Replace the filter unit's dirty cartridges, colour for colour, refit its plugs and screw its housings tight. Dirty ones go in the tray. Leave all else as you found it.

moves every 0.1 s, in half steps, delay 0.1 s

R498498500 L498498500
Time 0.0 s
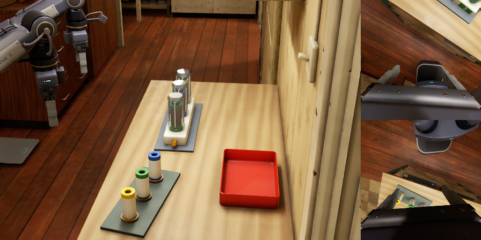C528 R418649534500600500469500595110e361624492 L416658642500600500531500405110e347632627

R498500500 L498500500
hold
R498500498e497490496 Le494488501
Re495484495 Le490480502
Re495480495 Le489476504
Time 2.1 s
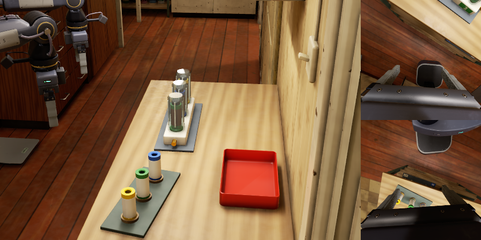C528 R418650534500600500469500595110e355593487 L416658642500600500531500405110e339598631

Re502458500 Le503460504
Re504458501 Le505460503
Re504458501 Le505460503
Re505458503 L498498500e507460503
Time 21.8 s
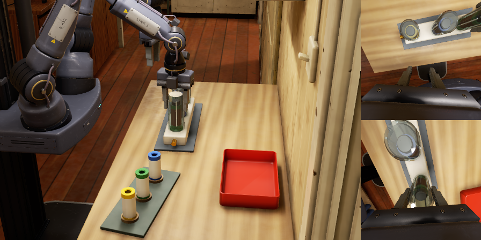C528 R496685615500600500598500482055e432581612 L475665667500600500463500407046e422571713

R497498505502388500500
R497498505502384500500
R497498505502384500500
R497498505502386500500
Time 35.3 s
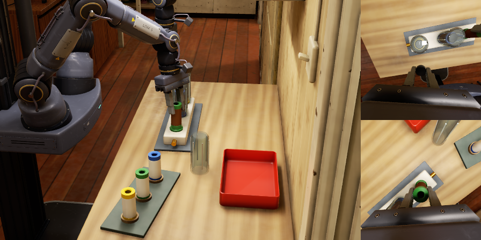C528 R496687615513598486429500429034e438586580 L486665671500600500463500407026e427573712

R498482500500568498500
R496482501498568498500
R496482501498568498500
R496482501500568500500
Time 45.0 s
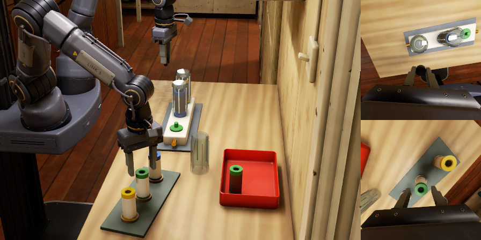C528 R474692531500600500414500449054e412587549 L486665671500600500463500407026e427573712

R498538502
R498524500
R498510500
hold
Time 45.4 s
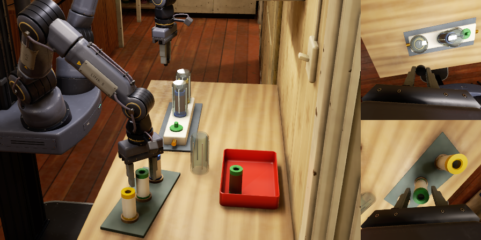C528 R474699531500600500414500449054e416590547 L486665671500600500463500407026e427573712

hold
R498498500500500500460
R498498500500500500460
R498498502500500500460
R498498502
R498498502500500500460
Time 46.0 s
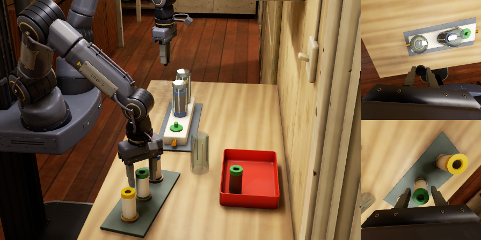C528 R474699531500600500414500449046e416591547 L486665671500600500463500407026e427573712

R498498500500500500461
R498496500
R498488500
R500476502
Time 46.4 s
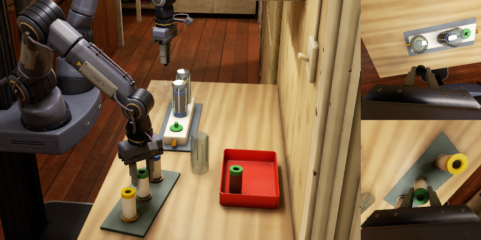C528 R474699531500600500414500449035e416591547 L486665671500600500463500407026e427573712

R501460504500496500500
R500446508500494500500
R502430520500490500500
R507418539500486500500
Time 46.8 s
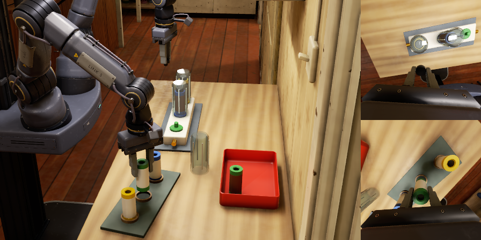C528 R474690532500600500416500446035e413588549 L486665671500600500463500407026e427573712

R513424561500482500500
R519438580500482500500
R522458594500482500500
R523472600500484500500
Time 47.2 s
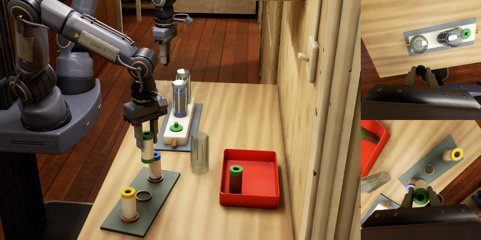C528 R478676545500600500423500436035e409582555 L486665671500600500463500407026e428573712

R523486601500486500500
R524496607500486500500
R524502603500486500500
R524504603502488500500
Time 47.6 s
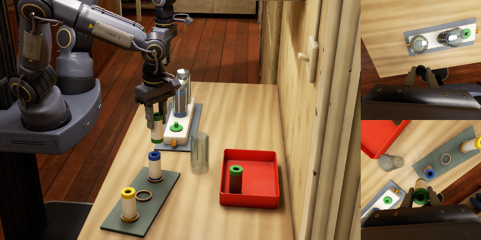C528 R484673567500600499431500428035e413581558 L486665671500600500463500407026e428573711

R524506603502488500500
R524504605500486500500
R524506605500486500500
R524508603500486500500
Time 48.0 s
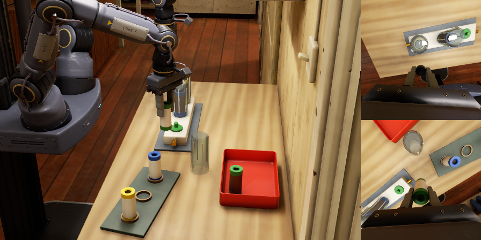C528 R489675589499600500438499421035e422583562 L486665671500600500463500407026e427573712

R523510600502486498500
R522514596502488498500
R516518576500490500500
R510520555500490500500
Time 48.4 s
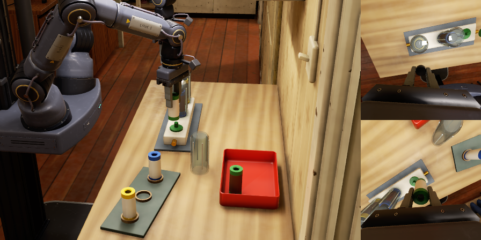C528 R495678610500600500446500416035e433586570 L486665671500600500463500407026e427573712

R506516529
R502510510
hold
hold
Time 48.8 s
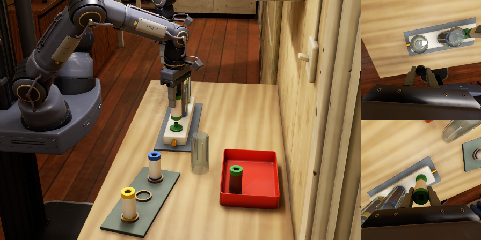C528 R496681616500600500449500414035e439589573 L486665671500600500463500407026e427573712

hold
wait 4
R498500498
hold
hold
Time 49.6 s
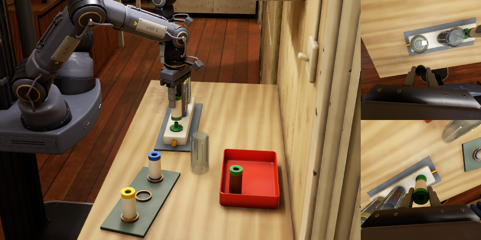C528 R496681615500600500449500414035e439589573 L486665671500600500463500407026e427573712

R498498500500498500500
hold
R496506501
R496514501e509510494
R498520500
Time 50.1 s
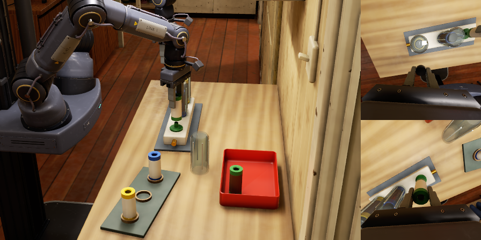C528 R496682615500600500450500414035e439589573 L486665671500600500463500407026e427573712

R498520502
R498520500
R498522500
R498526500
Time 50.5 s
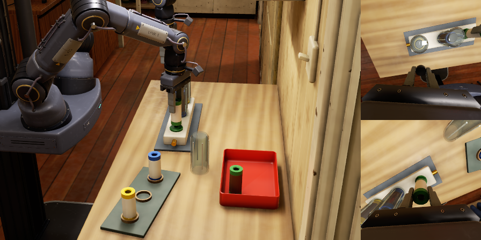C528 R496686615500600500449500414035e441591573 L486665671500600500463500407026e427573712

R498532500
R498532500
R498528500
R498526500
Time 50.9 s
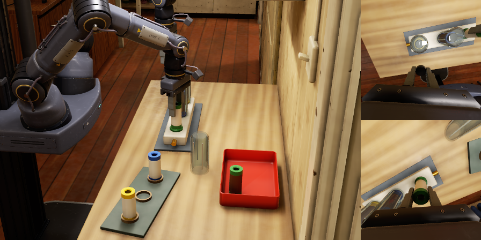C528 R496689615500600500450500414035e443592573 L486665671500600500463500407026e428573711

hold
R498518500
R498512500
R498504500
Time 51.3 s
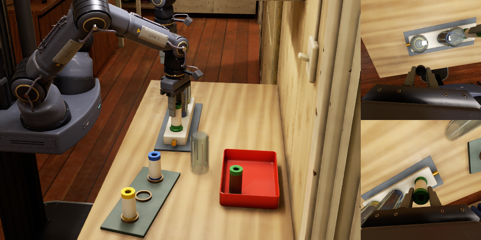C528 R496689615500600500450500414035e443592573 L486665671500600500463500407026e428573711

R498498500
R498496502
hold
hold
hold
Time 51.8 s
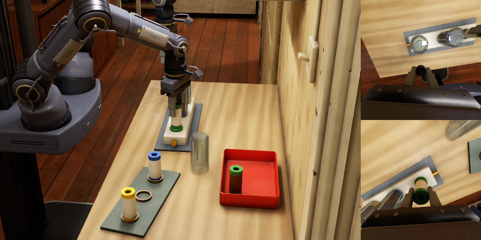C528 R496689615500600500450500414035e442592573 L486665671500600500463500407026e427573712

R498496502500500500517
R498498502500500500521
hold
hold
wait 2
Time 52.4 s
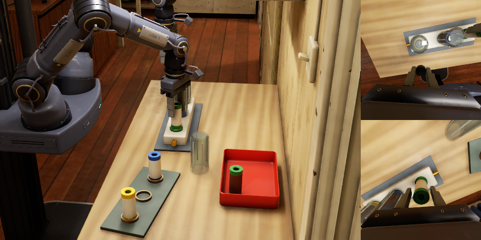C528 R496689616500600500450500414055e442592573 L486664671500600500463500407026e427573712

hold
R498498498
R498486498
R498472498 L498498498
R498458500 L500498488
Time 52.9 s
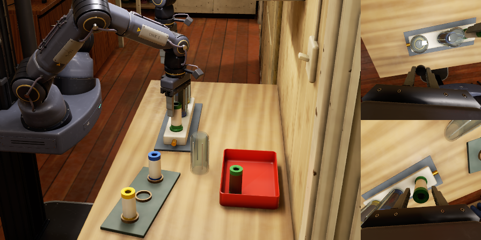C528 R496687615500600500449500414056e442592573 L486665671500600500463500407026e427573712

R499452496500502500500 L503498471
R508458478500504500500 L510500443
R516470454500506500518 L515500418
R529482425500508500500 L518500399
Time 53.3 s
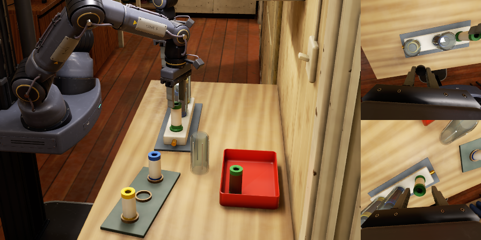C528 R497678612500600500448500415056e438589572 L487665662500600500463500407026e430573708

R535492406500510500500 L518500391
R538498399500510500500 L518500391
R538504397500508498500 L518502391
R538508397500508498500 L518506391
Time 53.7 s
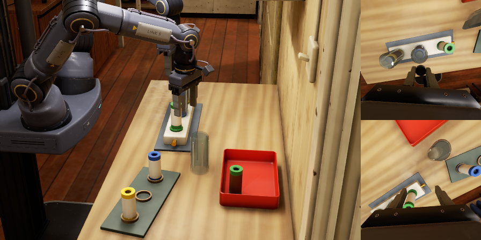C528 R505677592500600500442500418074e437591566 L492665639500600501463500407026e440577694

R536508402500508500500 L517510395
R533506414500508500500 L514514410
R526506434498506500500 L510518435
R515502461498504498500 L506514466
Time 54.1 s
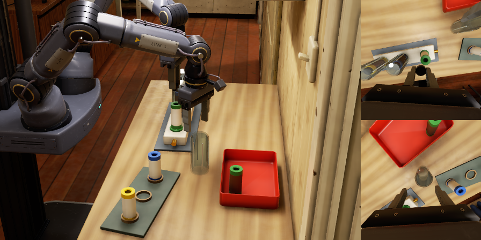C528 R512679573500600501438500422074e438596560 L495668618500600501463500407026e447584677

R506502480 L502510487
hold
R500498502500500500500 L498502502
hold
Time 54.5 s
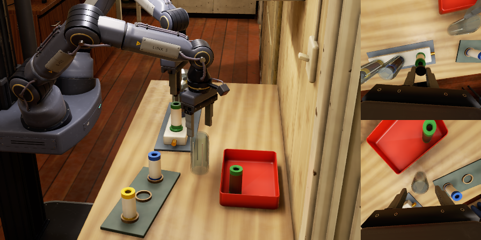C528 R514679568500600500437500423074e439598558 L496670615500600500463500407026e448587673

R498498502
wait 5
R499498504 L499498504
hold
R499498504
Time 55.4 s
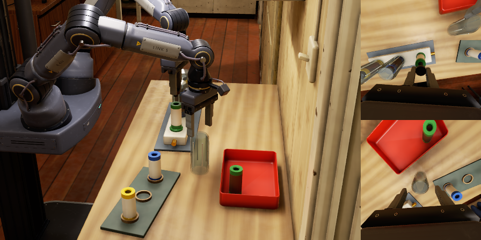C528 R514679568500600500437500423074e439598558 L496670615500600500463500407026e449587673

hold
hold
R498508502 L496508503
R498524502 L496520503
R498546500 L498528502
